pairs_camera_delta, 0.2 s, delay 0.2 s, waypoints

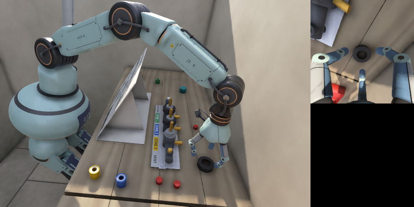R 181 176 628, -8 84 54, 100 8 2, 75, tips 0 -45 146, 40 23 146, -39 23 146. Base. Camera 521, 8 -84 -53

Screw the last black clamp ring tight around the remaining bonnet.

position x=+3 y=+14 z=+2 rotation rx=+0.1 ry=-4.9 rz=-3.2 grip=-1 thumb thumb_x=+0 thumb_y=-1 thumb_z=+0 index index_x=+0 index_y=+0 index_z=+0 middle middle_x=+0 middle_y=+1 middle_z=+0 | base forward=-1 left=+0 turn_left=+0.0
